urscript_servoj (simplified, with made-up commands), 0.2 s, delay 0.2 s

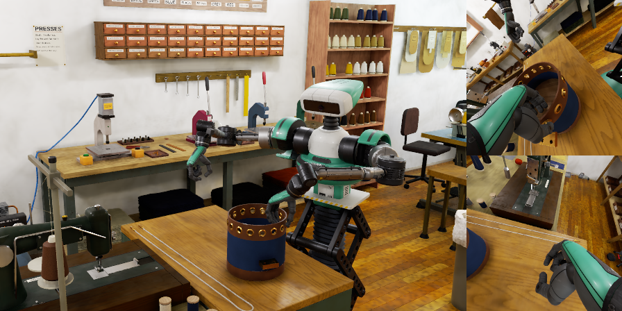R joints 70 74 -48 106 83 -86 63, 481 -317 1097, -15 43 -89, 85 -40 -34, 6, tips 18 32 106, 18 62 108, 6 43 74, -10 40 66, -21 39 59. L joints 98 38 -91 72 124 -75 -64, 546 117 1051, 0 1 -100, 7 100 1, 29, tips 15 -25 124, 19 -71 125, 4 -67 125, -13 -67 121, -27 -66 109. Torso joints 296. Base. Camera 1899 1004 1708, -75 -62 -25, -64 77 2
right: servoj([1.2148, 1.2975, -0.8339, 1.8535, 1.4489, -1.5096, 1.1025])
right: rq_move(239)
right: set_thumb([0.018, 0.032, 0.106])
right: set_index([0.018, 0.062, 0.108])
right: set_middle([0.006, 0.043, 0.074])
right: set_ring([-0.010, 0.040, 0.066])
right: set_little([-0.021, 0.039, 0.059])
left: servoj([1.7126, 0.6613, -1.5878, 1.2571, 2.1723, -1.3021, -1.1107])
left: rq_move(177)
left: set_thumb([0.015, -0.025, 0.124])
left: set_index([0.019, -0.071, 0.125])
left: set_middle([0.004, -0.067, 0.125])
left: set_ring([-0.013, -0.067, 0.121])
left: set_little([-0.027, -0.066, 0.109])
set_torso([0.296])
set_base([0.000, 0.000, 0.0000])

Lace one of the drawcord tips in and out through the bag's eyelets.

right: rq_move(240)
right: set_index([0.018, 0.062, 0.107])
right: set_ring([-0.010, 0.041, 0.066])
left: servoj([1.7131, 0.6687, -1.5875, 1.2674, 2.1698, -1.2882, -1.0890])
left: rq_move(163)
left: set_thumb([0.015, -0.022, 0.124])
left: set_index([0.021, -0.072, 0.125])
left: set_middle([0.004, -0.072, 0.125])
left: set_ring([-0.013, -0.071, 0.121])
left: set_little([-0.028, -0.074, 0.109])
set_base([0.000, 0.000, 0.0006])
